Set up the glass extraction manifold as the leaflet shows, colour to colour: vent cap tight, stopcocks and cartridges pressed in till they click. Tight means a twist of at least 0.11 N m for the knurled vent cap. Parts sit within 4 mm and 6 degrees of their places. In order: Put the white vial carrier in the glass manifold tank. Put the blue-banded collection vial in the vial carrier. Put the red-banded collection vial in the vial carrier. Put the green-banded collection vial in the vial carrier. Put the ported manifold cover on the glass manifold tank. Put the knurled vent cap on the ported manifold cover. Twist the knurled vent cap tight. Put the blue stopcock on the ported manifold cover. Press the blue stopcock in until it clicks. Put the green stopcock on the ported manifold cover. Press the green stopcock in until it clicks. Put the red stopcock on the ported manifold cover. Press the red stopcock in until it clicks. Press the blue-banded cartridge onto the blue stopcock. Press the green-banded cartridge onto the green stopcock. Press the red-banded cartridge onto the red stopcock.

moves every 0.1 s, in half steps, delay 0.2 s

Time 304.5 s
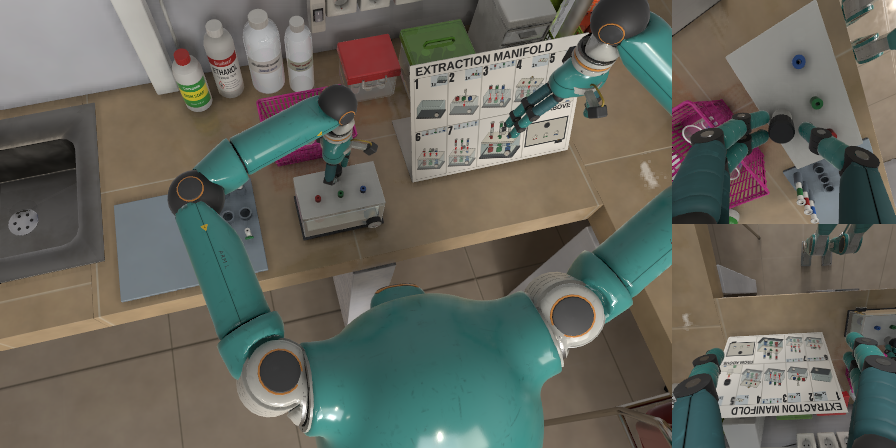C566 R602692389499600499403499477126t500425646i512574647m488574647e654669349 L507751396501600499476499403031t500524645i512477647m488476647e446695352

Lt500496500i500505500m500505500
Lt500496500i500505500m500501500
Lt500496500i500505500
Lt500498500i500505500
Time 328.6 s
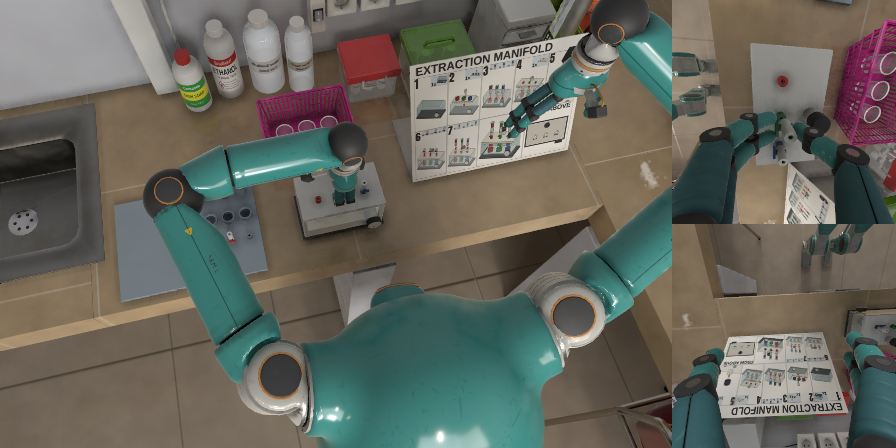C566 R602693389499600499403499477126t500425646i512574647m488574647e654668349 L509746383496599516479483596016t500517646i512484646m488484647e441685347

L500500500
hold
hold
L498508499502504501500
L496516498504508502500
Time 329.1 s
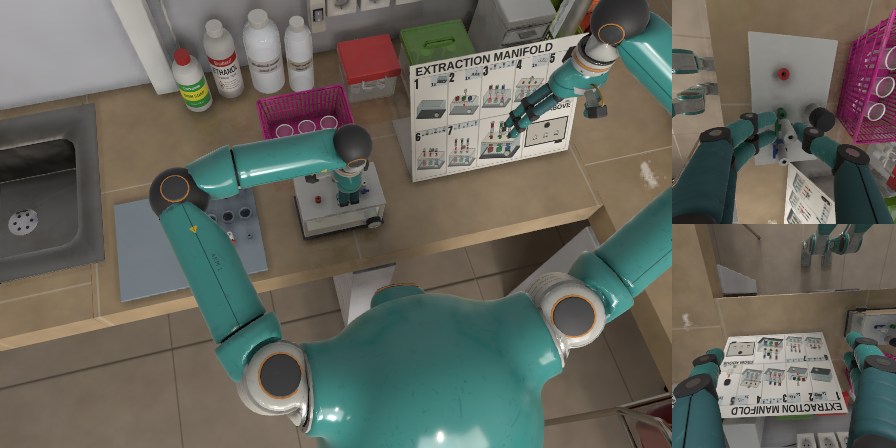C566 R602692389499600499403499477126t500425646i512574647m488574647e654668349 L510748383496599516478483596016t500517646i512484646m488484647e442686348

L496512498502506501500
L498504499
hold
hold
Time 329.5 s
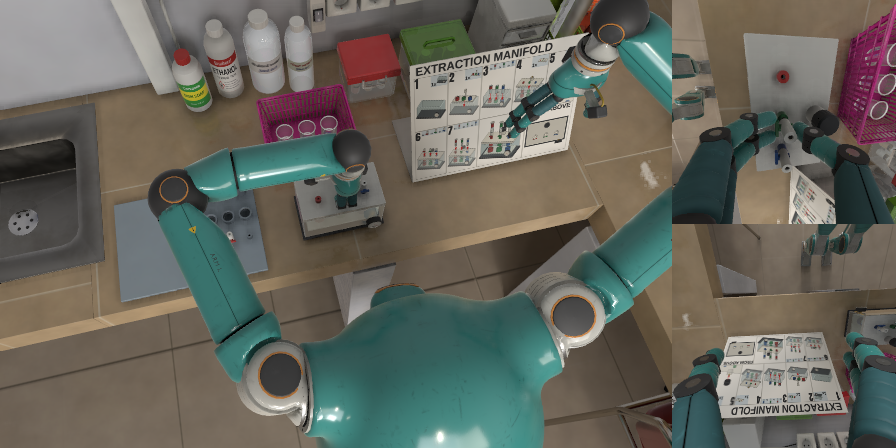C566 R602693389499600499403499477126t500425646i512574647m488574647e654668349 L509750383496598518482482597016t500517646i512484646m488484647e441687347

L501504503500502500500
L501508503502502501500
L499512502
L500512500
hold
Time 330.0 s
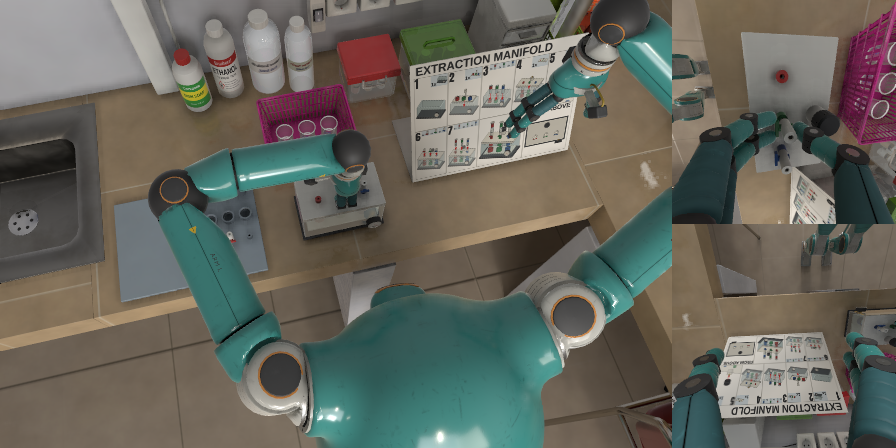C566 R602693389499600499403499477126t500425646i512574647m488574647e654668349 L509751383496598518483481597016t500517646i512484646m488484647e441688348

hold
hold
L500500500
Lt500495498i500504499
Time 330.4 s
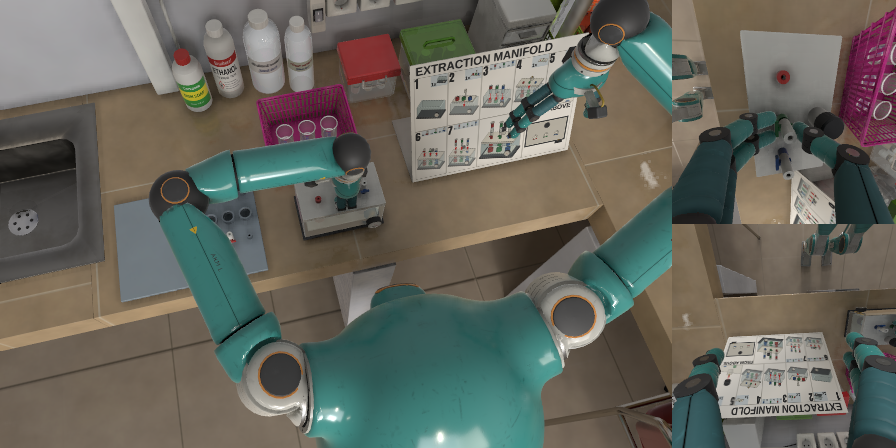C566 R602693389499600499403499477126t500425646i512574647m488574647e654669349 L509752383496598518483481597016t500517645i512484646m488484647e441688348

Lt500498500i500501500m500501500
Lt500501500i500499500m500499500
Lt500502500i500498500m500498500
Lt500503500i500497500m500497500
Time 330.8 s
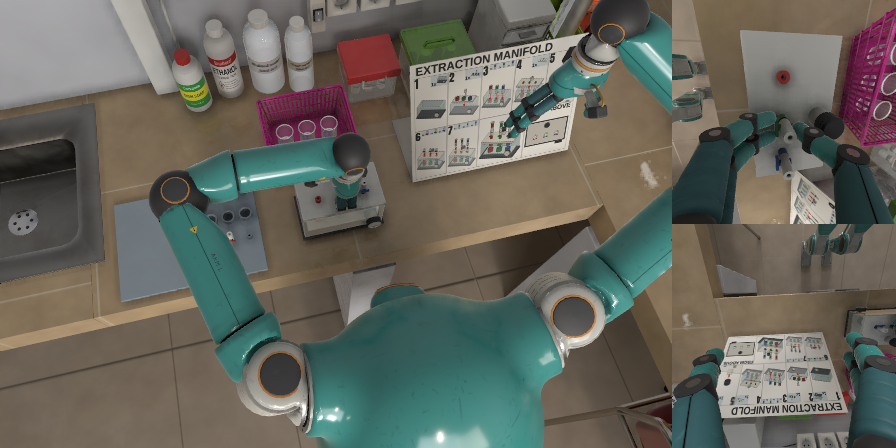C566 R602692389499600499403499477126t500425646i512574647m488574647e654668349 L509752383496598519483481597016t500517646i512483646m488484647e441688348

Lt500503500i500497500m500497500
Li500499500m500497500
hold
L500496500
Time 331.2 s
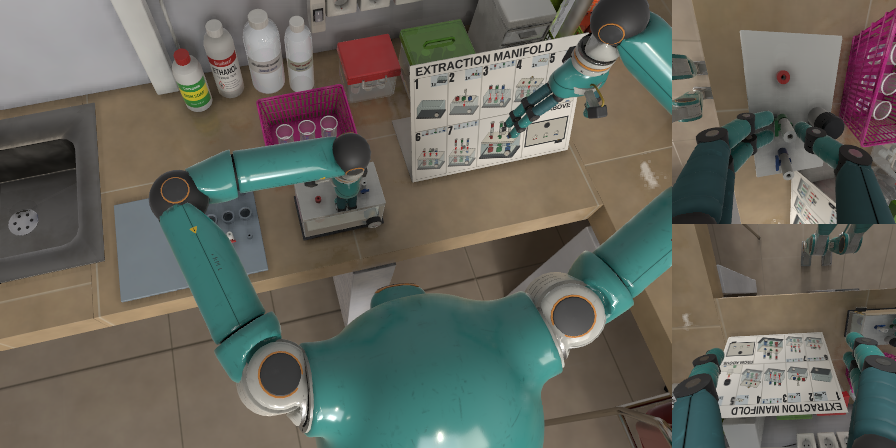C566 R602692389499600499403499477126t500425646i512574647m488574647e654668349 L509752383496598519483481597023t500521646i512480647m488481647e441688348

L500480500
L500466496i500499500
L504468484
L504482475
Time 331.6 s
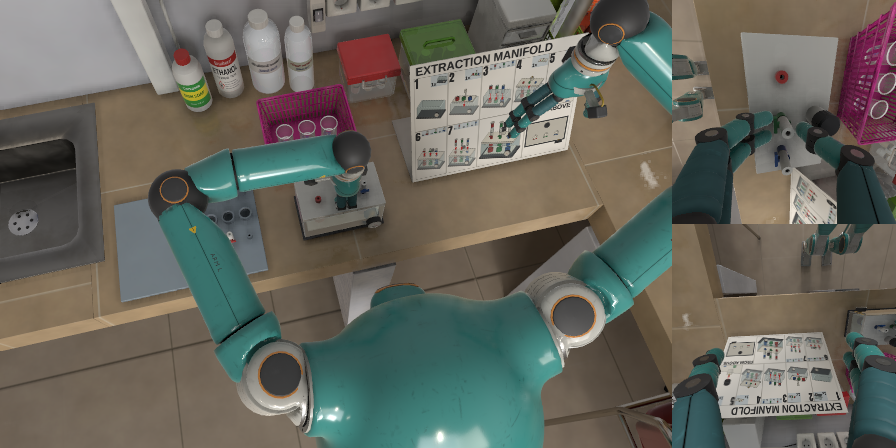C566 R602693389499600499403499477126t500425646i512574647m488574647e654668349 L509750383496598519483481597024t500521646i512480647m488479647e441688347

L502500479
L502514488
L502522492
L502524492e499506502
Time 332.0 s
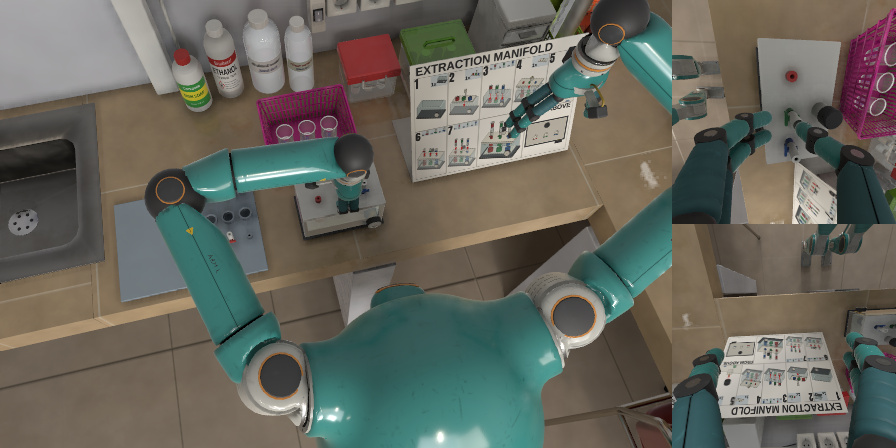C566 R602692389499600499403499477126t500425646i512574647m488574647e654668349 L510747379496598519483481597025t500521646i512479647m488479647e441685347

L499524493e499506502
L499522497e501506503
Lt500496499e501508503
Lt500495500
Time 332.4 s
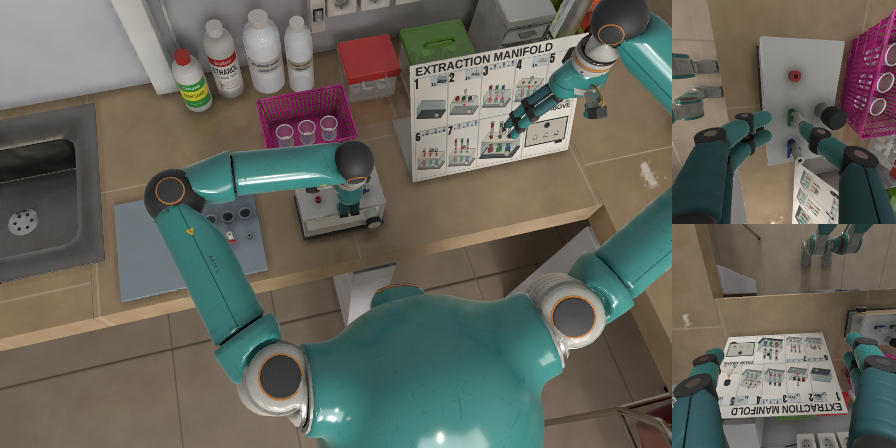C566 R602693388499600499403499477126t500425646i512574647m488574647e654669349 L510748378496598521483478596028t500525646i512479647m488479647e441685347

L499518497t500495500
L500504500t500495500
L496490503t500494500
L492476502
L480466499t500498500
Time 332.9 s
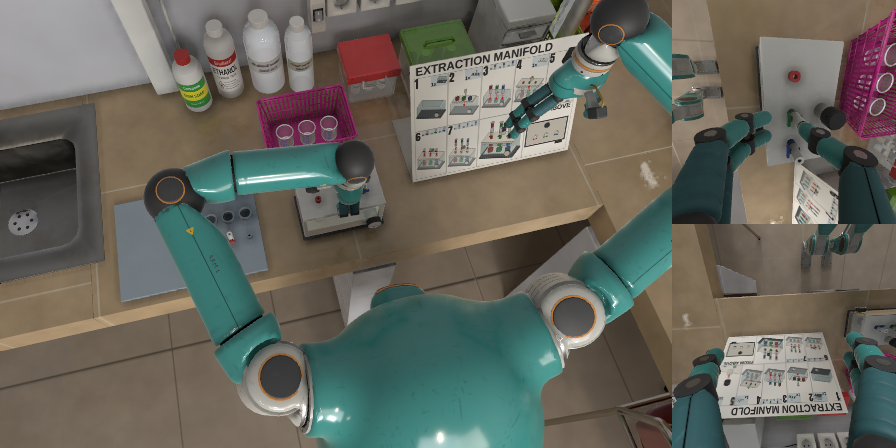C566 R602693388499600499403499477126t500425646i512574647m488574647e654669349 L510748378496598521483479596027t500523646i512479647m488479647e441684346

L453472491t500502500
L424482484500498500500t500503500
L405490483
L399496482500498500500
